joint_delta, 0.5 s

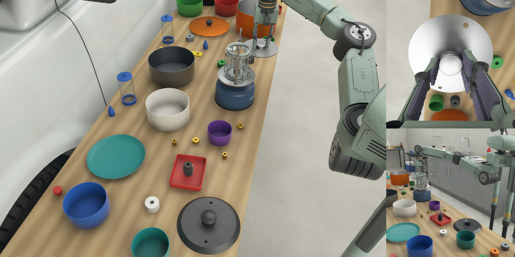R joints 61 105 -85 58 -80 102 -132, 777 -325 164, 0 0 -100, 76 65 0, 36. Torso joints 614. Base. Camera 108 636 847, 52 -47 -71, -67 -74 -1

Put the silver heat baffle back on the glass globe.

R441599537403532603418495 B500500500
